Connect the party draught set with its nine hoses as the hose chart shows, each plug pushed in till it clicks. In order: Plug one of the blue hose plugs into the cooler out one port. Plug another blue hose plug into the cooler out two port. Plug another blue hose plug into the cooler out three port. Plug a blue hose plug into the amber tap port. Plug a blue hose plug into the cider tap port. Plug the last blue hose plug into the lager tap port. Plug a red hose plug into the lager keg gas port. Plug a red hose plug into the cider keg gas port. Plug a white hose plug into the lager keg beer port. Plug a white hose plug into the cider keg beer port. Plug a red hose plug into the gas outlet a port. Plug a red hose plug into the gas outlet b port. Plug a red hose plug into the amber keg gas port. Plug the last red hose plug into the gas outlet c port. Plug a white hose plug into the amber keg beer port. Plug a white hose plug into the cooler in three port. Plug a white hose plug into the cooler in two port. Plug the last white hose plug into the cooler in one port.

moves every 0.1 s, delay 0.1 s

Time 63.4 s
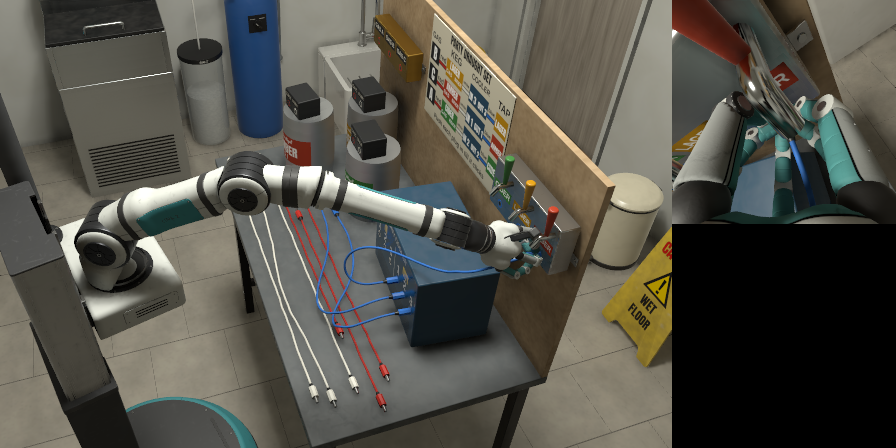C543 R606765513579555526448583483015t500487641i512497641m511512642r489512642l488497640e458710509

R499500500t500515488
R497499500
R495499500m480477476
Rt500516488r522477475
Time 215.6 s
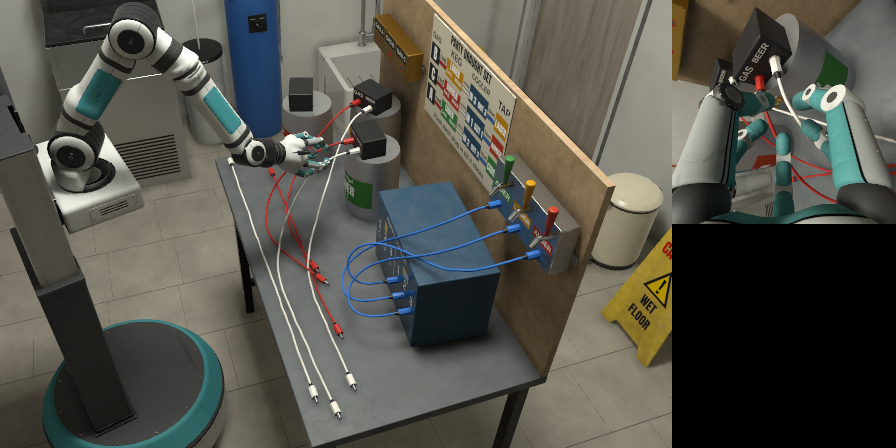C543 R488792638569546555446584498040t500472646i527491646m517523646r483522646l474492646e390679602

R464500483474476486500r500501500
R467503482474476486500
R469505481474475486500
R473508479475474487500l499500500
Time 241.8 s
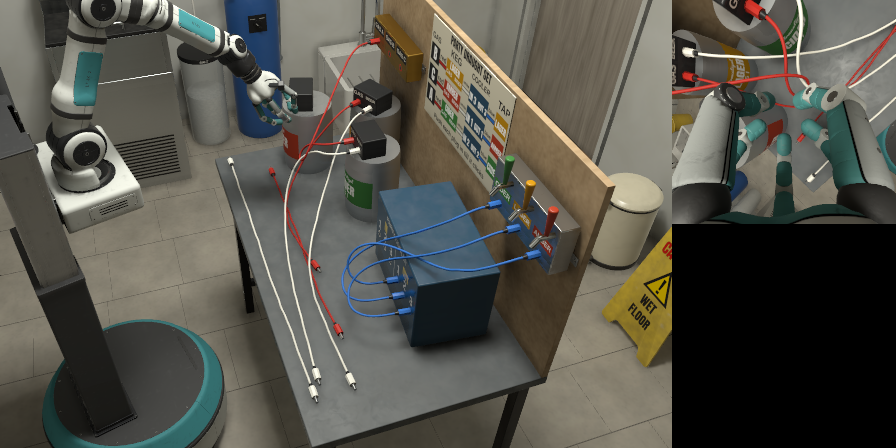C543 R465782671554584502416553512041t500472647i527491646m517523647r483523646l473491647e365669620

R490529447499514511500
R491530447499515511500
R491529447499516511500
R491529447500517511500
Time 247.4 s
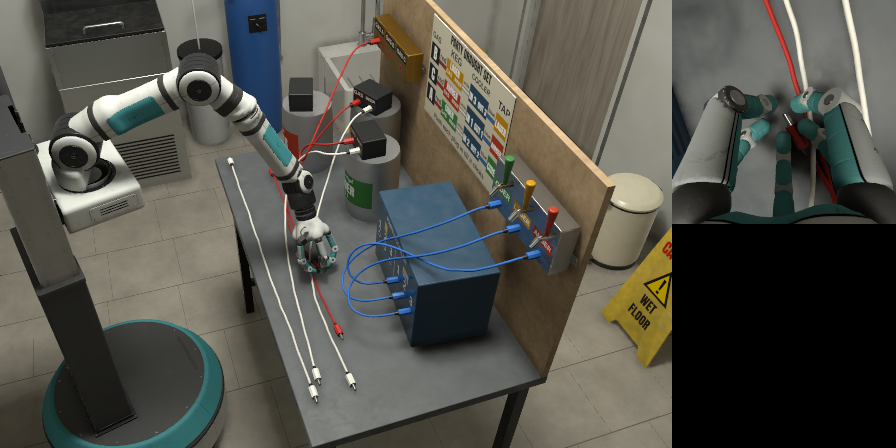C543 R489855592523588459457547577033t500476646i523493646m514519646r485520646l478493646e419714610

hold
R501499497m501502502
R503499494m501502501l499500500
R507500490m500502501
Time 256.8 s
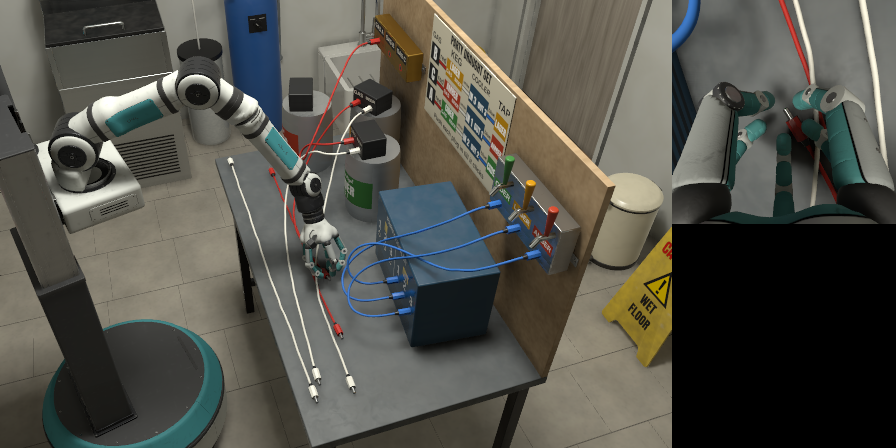C543 R495852585523589460455546576042t500471646i527491647m517523647r483523647l473491647e420714606

R499507500
R499503500
hold
Rm500501500
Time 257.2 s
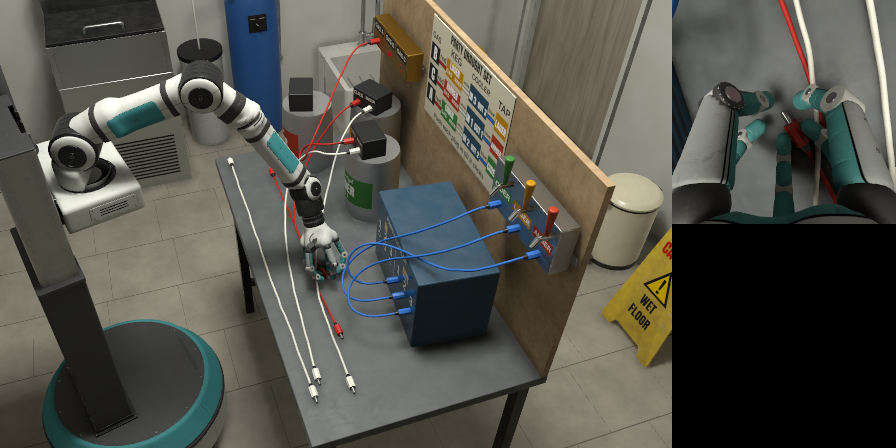C543 R495855585524588459455547576042t500471646i527491647m517523647r483523647l473491647e421717606

Rt500501500i498501500m499499500r501499500l502500500
Rt500502500i499500500l501500500
Ri496501499m498497499r502497499l503501499
Rt500501500i498500500m499499500r501499500l501501500
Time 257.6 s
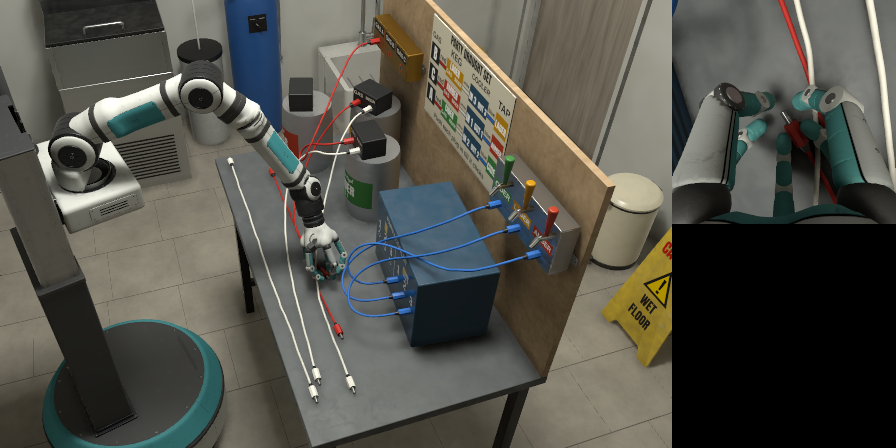C543 R495855585524588459455547576039t500472646i526492647m516522646r483523647l474491647e421717606

hold
Rt500502499i497501499m498498499r502498499l503501499
hold
hold
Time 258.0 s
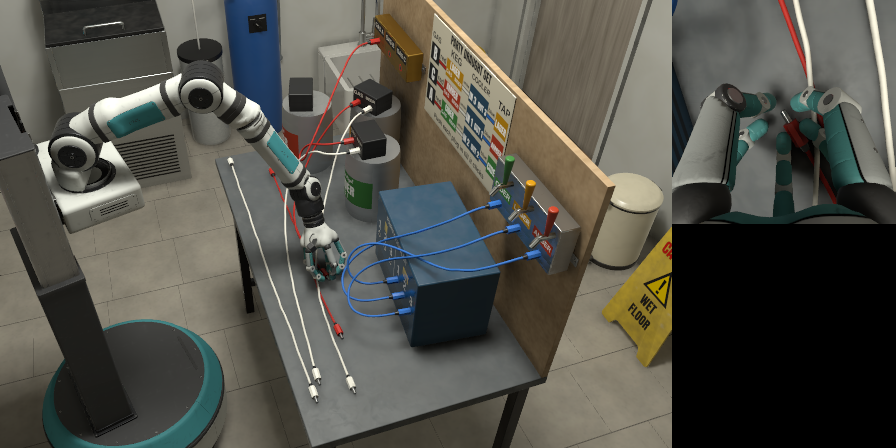C543 R495855585524588459455547576036t500473646i523492646m515520646r484521646l476492646e421717606

Rt500501500
hold
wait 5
R501499497
R503499494
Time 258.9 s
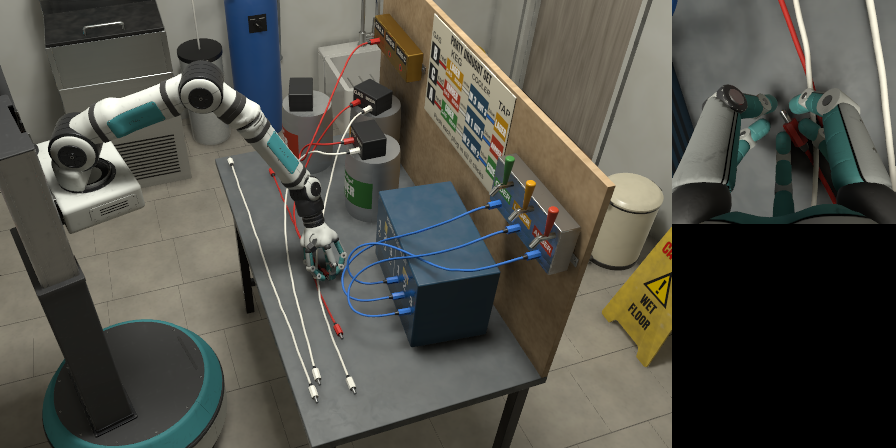C543 R495855585524588459455547576034t500475646i522493646m515520646r484520646l477493645e421717606

R506499490
R509499486
R510499484
R510498485
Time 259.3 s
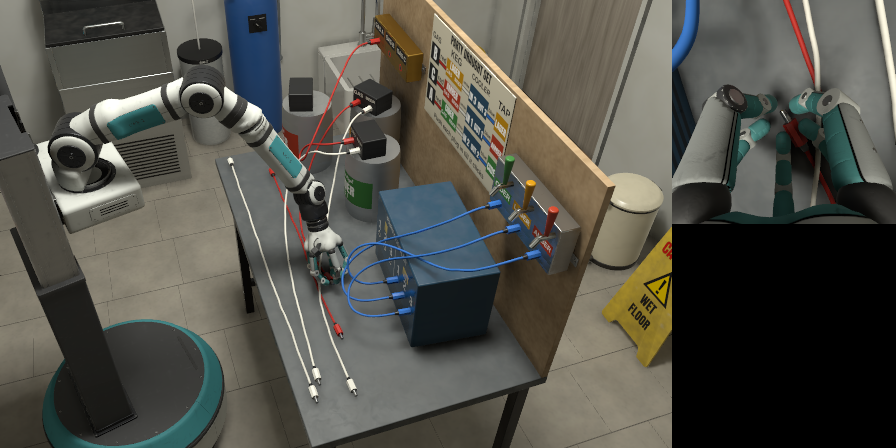C543 R499855580524588459455547576034t500475646i522493646m515520646r484520646l477493645e422718604

R507499489
R504499493
R502499497500500500500t500499500i501500500m499500500r501500500l499500500
Rt500498501i504499501m501502501r500502501l497499501
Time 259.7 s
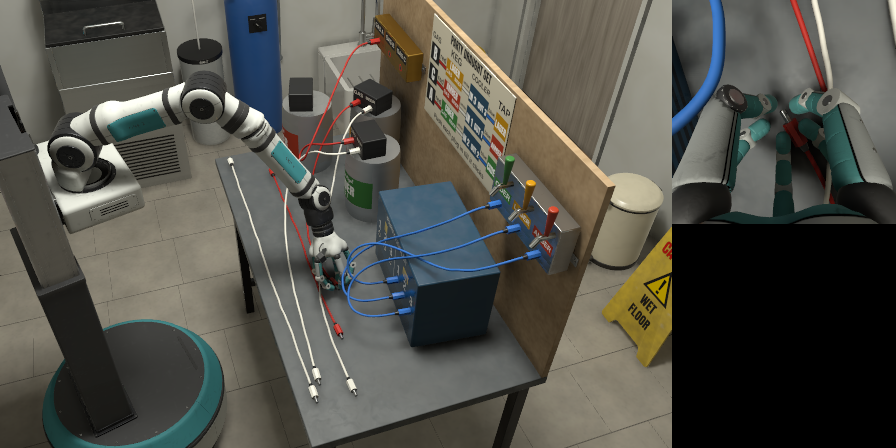C543 R502855576524588459455547576034t500475646i522493646m515520646r484520646l477493645e423720601

Rt500496501i505498501m502504501r499503501l495498501
Ri505498501
Rr499502500
hold
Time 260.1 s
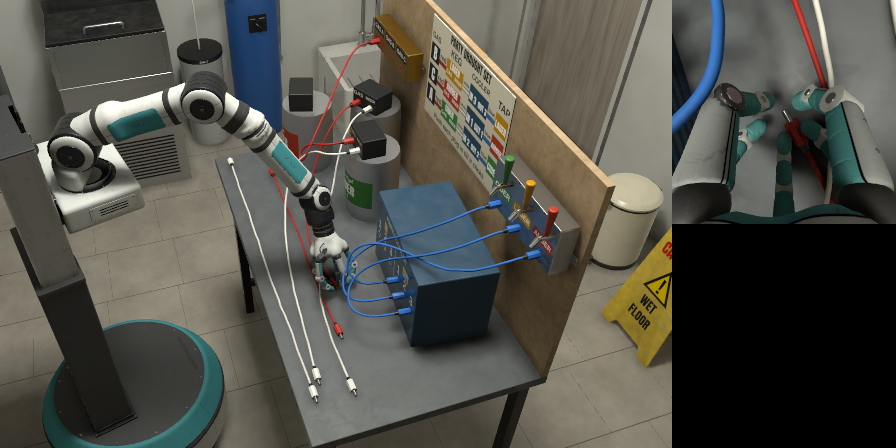C543 R502855576523588459455547576041t500471647i527491647m517523647r483523647l473491646e423721601

hold
R499498500
R499495500
R498492500501500501500
R497490501507500504500
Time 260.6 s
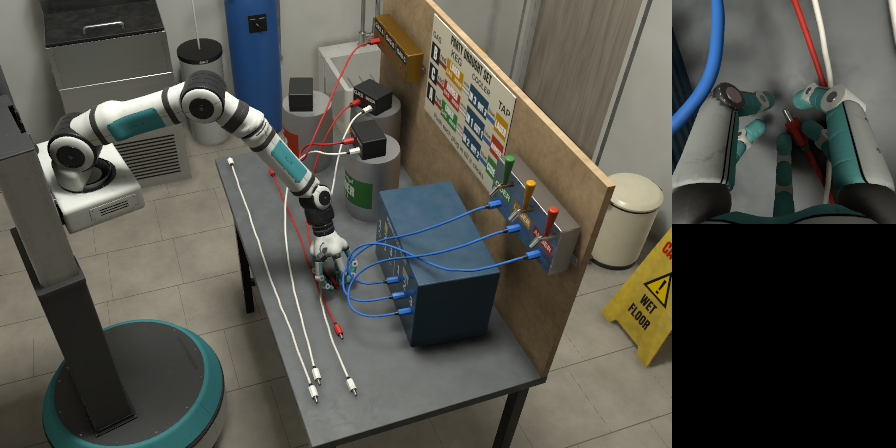C543 R502854576523588460455547576042t500471647i528491647m517523647r483523647l472491646e423720601

R497489502512500507500
R497488503515500509500
R497489505516500510500
R497489505517500510500
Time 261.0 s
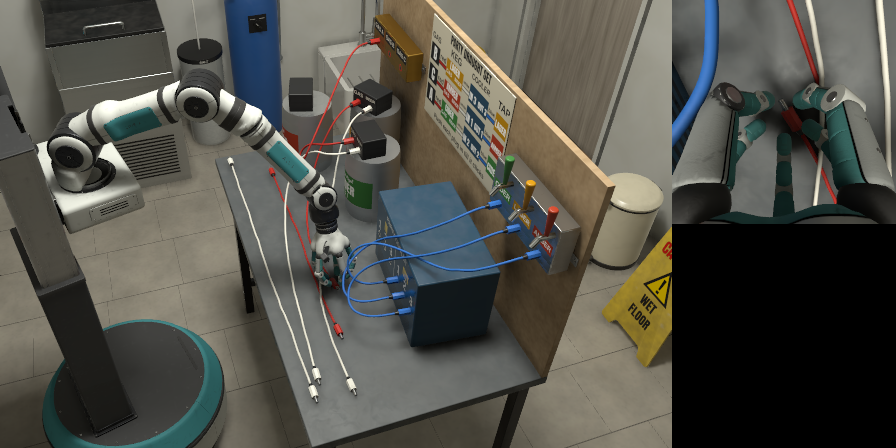C543 R501850577513596476451527583042t500471647i528491647m517524647r483524647l472491646e421717597

R497490505516500509500
R498494503510500505500
hold
hold
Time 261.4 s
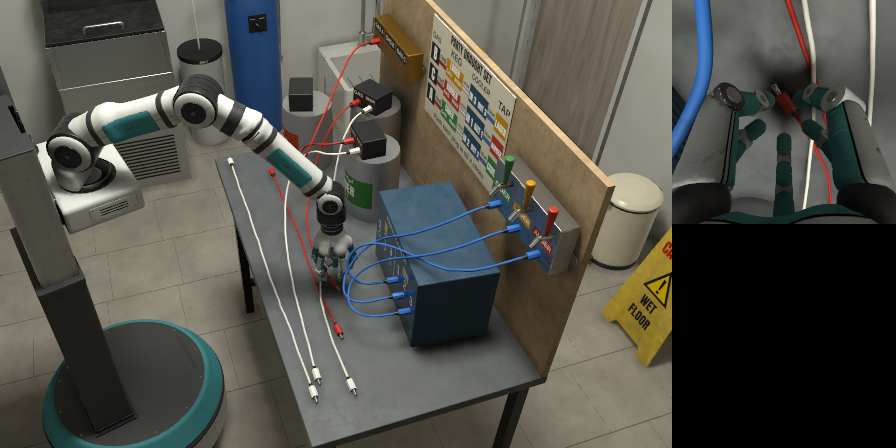C543 R500847580504600493449508586042t500471647i528491647m517524647r483524647l472491646e421717592

hold
hold
R498510500501503500500
R498521500501505500500
R499522500500504500500
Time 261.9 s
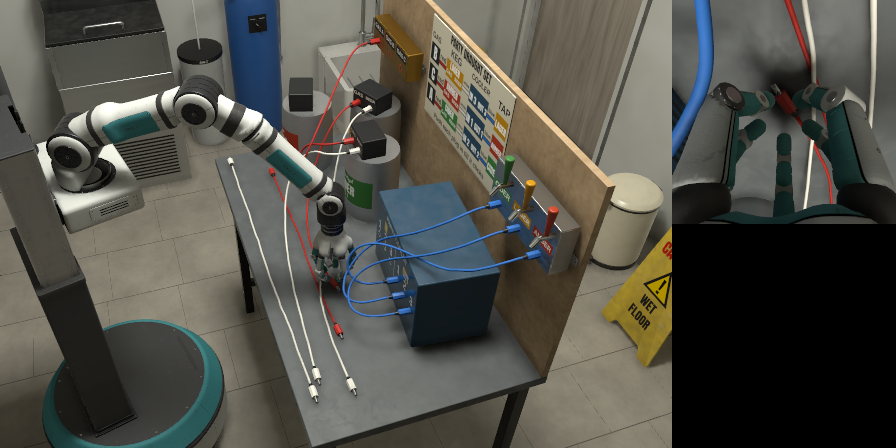C543 R500849580503600494451507587042t500471647i528491647m517524647r483524647l472491646e422719591

R500516500t500502500i498501500m499498500r501498500l501501500
R499511499t500505500i495502500m497496500r503496500l504502500
R500507498t500505500m497496500r503496500
R499503499499500499500t500499500l504501500
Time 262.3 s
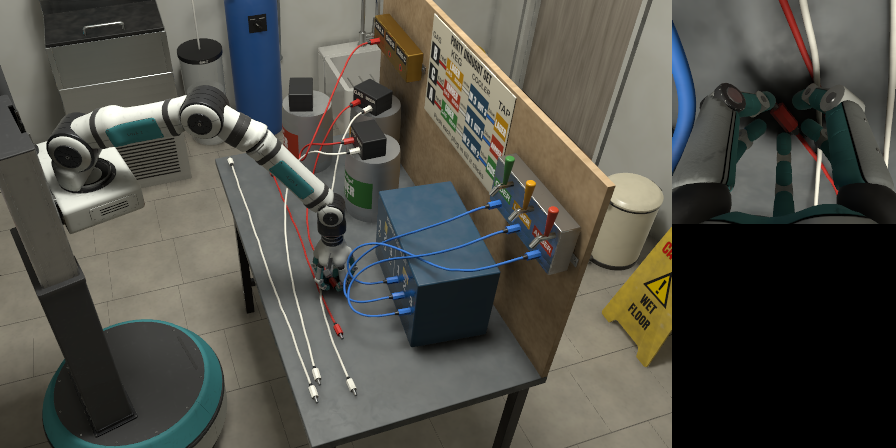C543 R500857579503600494454507589039t500473647i526491647m516522647r484522647l473491646e424724591

R498501500497500498500t500502499i498501499m499498499r501498499l502500499
R498499502491500496500i498501499r501498499
R497497502486500493500m499499499
R497496503484500492500
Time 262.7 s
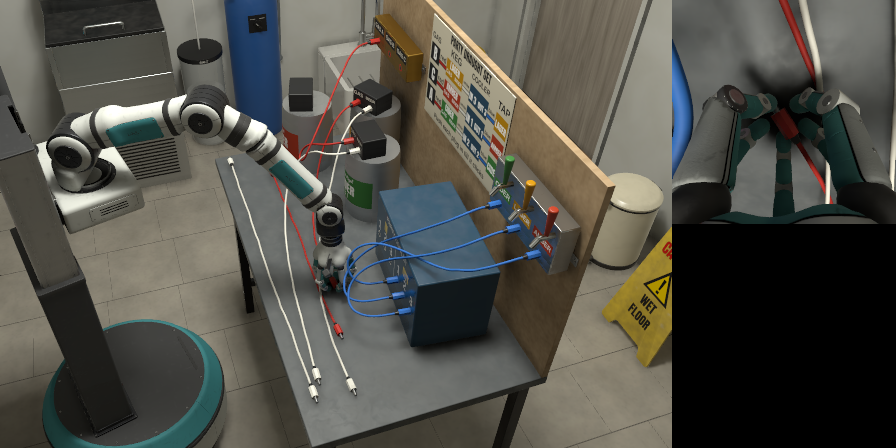C543 R500858579506599487454514588033t500475646i522493646m514519646r485519646l477492646e424724593

R497495504484500492500
R497496504484500491500
R498495504484500491500
R498496504484500491500
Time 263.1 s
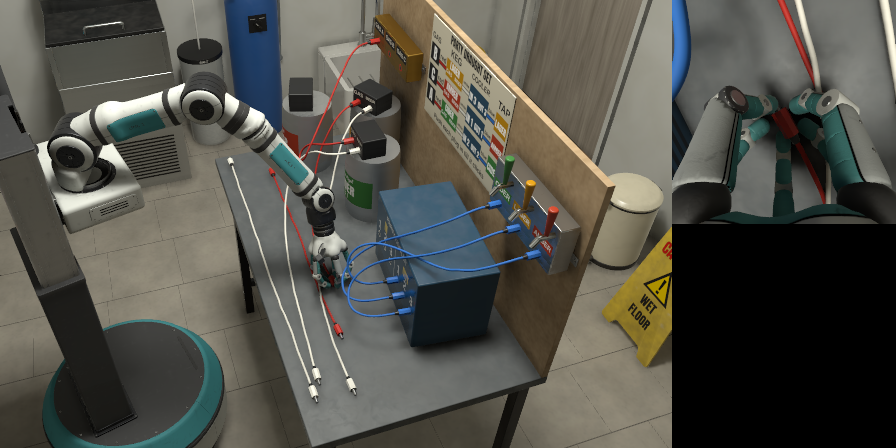C543 R499856580518592464458540581032t500476646i522493646m514519646r485519646l477492646e423720601

R498496504484500491500
R497496503484500491500
R497495503483500491500
R497496503483500492500r501500500
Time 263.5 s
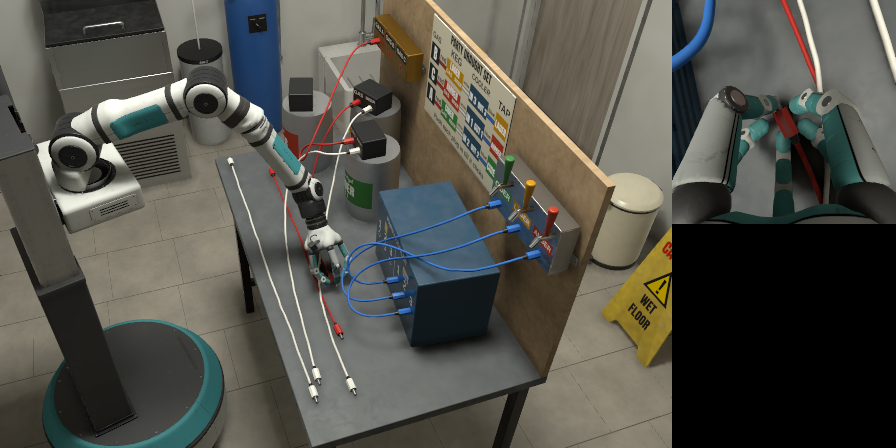C543 R499854581529578444464563569031t500476646i522493646m514519646r486519646l477492646e423722609

R498497504485500492500
R499497502491500494500
hold
R499499499
